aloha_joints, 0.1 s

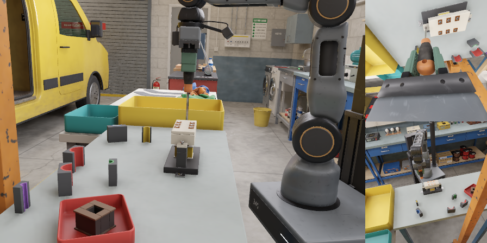R joints 28 -6 97 1 89 166, 363 -161 246, 1 1 -100, 25 97 1, 31. Torso joints 375. Base. Camera 535 723 298, -17 -96 -22, -98 17 4
[0.496, -0.099, 1.687, 0.013, 1.549, 2.896, 0.33, 0.375, 0.000, 0.000, 0.000]

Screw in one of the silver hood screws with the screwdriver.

[0.494, -0.096, 1.693, 0.010, 1.545, 2.900, 0.00, 0.375, 0.000, 0.000, 0.000]
